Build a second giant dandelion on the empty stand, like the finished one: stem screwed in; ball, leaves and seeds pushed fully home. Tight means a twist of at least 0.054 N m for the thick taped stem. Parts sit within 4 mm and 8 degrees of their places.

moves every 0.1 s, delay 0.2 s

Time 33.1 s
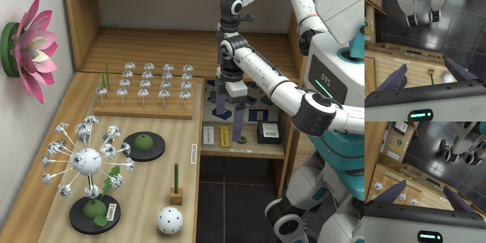C536 R544736643500600500527500404128e603658688 L537724543500600500527500404128e579668481

hold
R500497500 L500497500
R500491500e500491500 L500491500e500491500
R500482500e500482500 L500482500e500482500
R500477500e500478500 L500476500e500477500
R500475500e501478500 L500475500e500477501
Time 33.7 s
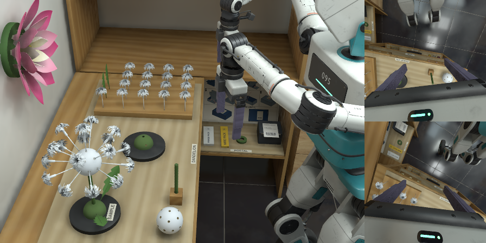C536 R544733643500600500527500404128e603657688 L537721543500600500527500404128e579666481

R500477500e501479500 L500477500e500478501
R500479500e500479500 L500480500e500480500
R500484500e499480500 L500485500e499482499
Re499487500 L500492500e499489499
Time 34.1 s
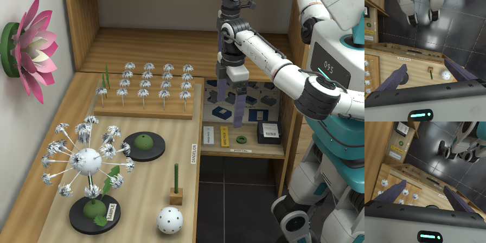C536 R544723643500600500527500404128e603647688 L537710543500600500527500404128e579656482

R500499500 Le500496499
hold
hold
hold
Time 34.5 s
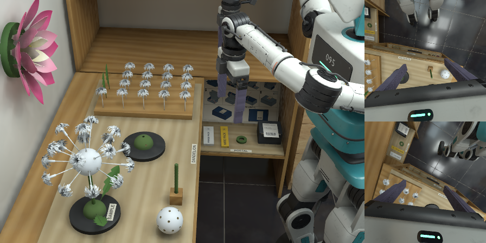C536 R544720643500600500527500404128e603641688 L537707542500600500527500404128e579651481

B502500506
R500500500 B507500518
B513500532
R498500498 L499501498 B519501545
B523501556
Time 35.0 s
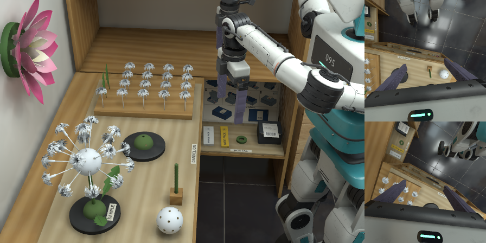C536 R541720641499600500529500404128e599641687 L536707540500600500529500404128e580651480

B526502564
R500500499 B528502569
B528502572
L500500499 B528502571
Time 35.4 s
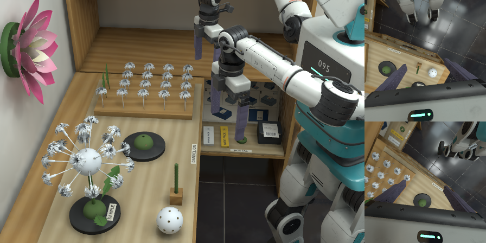C536 R521720619500600500544500410128e571641674 L533707519500600500544500410128e586651467

B526502566
B523501559
B519501549
B515500537
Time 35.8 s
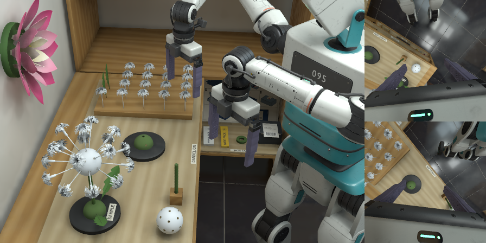C536 R503720591500600500560500420128e538641651 L533707494500600500561500420128e597651452

R500500501 B510500524
R500500502 L500500502
B506500492
L500499502 B516500474
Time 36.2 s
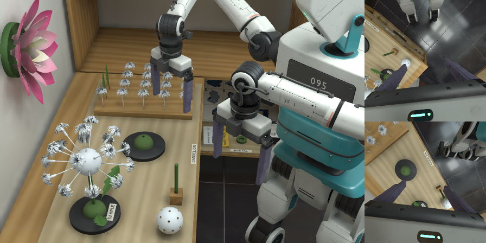C536 R493720568500600500571500429128e521641636 L537707477500600500571500430128e604651444

R499501501 B528499459
L496502499 B537498446
B544498437
R500500501 B546498433
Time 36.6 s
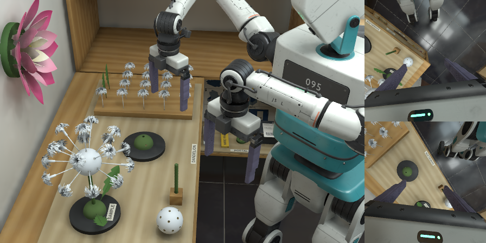C536 R490719572499600500567500425128e523641638 L528707478500600500567500425128e592651441

B545497435
B541497441
B534498450
B524499464
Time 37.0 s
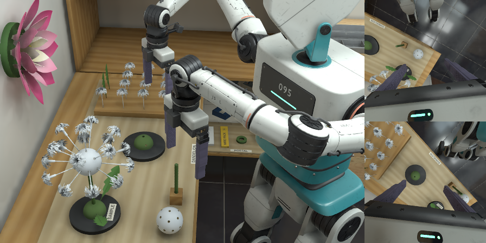C536 R481720584500600500550500414128e528642643 L500707485500600500551500414128e556651437

B513500481
R501499499 L502499499
hold
hold
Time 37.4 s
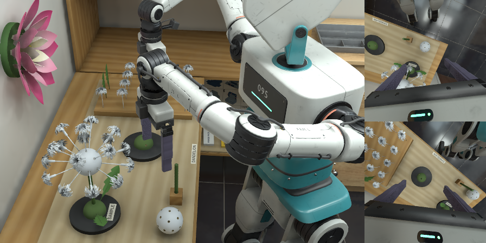C536 R477720592500600500541500409128e530642645 L485707491500600500541500409128e535651437

hold
hold
hold
hold
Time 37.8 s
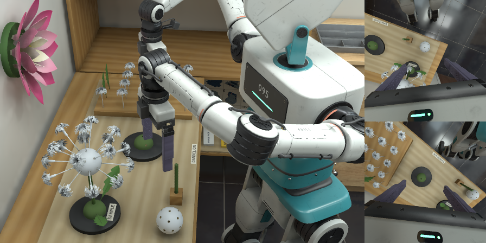C536 R478720592500600500540500409128e530641645 L485707491500600500540500409128e535651437

R503501502499498500500 L501502504504499499500
R506504505498494499500 L503506509509498497500
R513509509496487498500 L507510517516496494500
R520514510495479497493 L511513522523493492500
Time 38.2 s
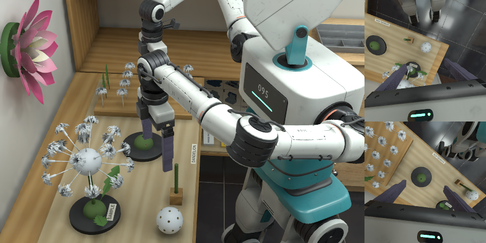C536 R478720592500600499543499410128e531642645 L485708492501600504541503409128e535652436

R522520503493472497500 L515513523528489491500
R521524493492467497483 L517511520530487489500
R518525481492465498500 L517508514530485488500
R513524472492464499479 L517505508529484488500e531543463
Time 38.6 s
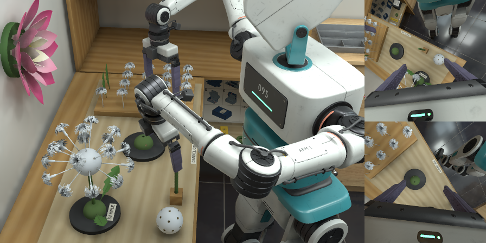C536 R487727595506599490571489430128e538646649 L491713501510591540554528421128e537664427

R510523463492464500500 L517503500528482488500e538541464
R507521458492465501489 L517501493527481487500e547540465
R505519455493465502500 L517500485526479486500
R503518453493465503489 L516500479524478485500
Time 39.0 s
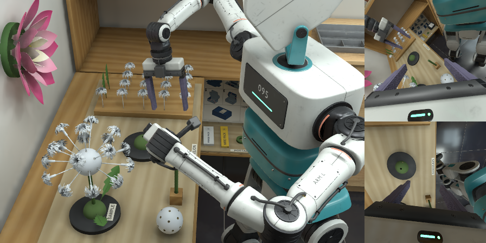C536 R492738581514598484596483479091e530657651 L498715504509563577578544455128e550683411

R502516451494465503500 L516500473522478484500
R501514451494465504490 L517500468520477484500
R501511452494465505500 L517500465518476483500
R502509454495464506490e468535451 L517500465516477482500
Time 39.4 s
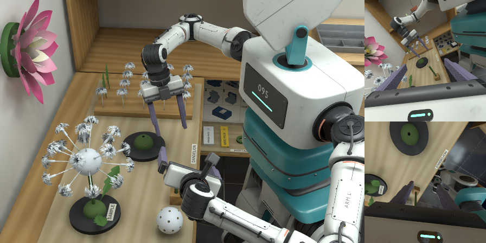C536 R493745560520597483593487534070e510690643 L505715493489532594595532500128e576697398

R501507457496464506500e469515455 L514500471512481484500
R501505460496465506490e472501460 L510500478508486488500
R501503465496465507500e475493464 L505500488505493493500
R502501470497465508492e478490468 L502500496502498498500
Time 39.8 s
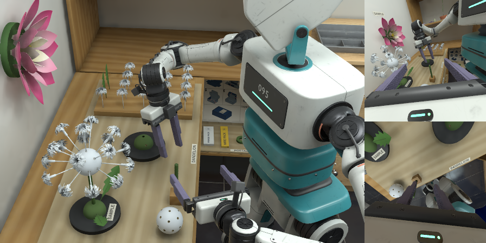C536 R493749543520597487567496574059e495707622 L511715481467519592594507533128e604695394

R502498475498465508500e481487471 L500501500500500500500
R503496480499465508494e484486474 L500500500
R504495487499465508500e487482479
R505496493500466508500e490484485
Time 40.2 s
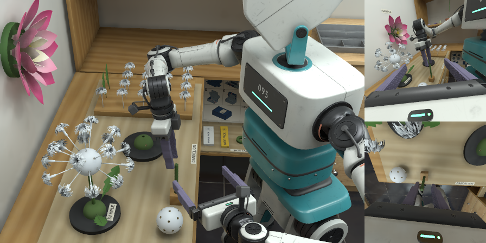C536 R494749528513599494513504599035e484703606 L513715477461517591592500539128e610693394

R505500498501471508500e494490488
R504505502501477507500e496489495
R503513503501486504500e499495500
R502520502500494501500e502503502
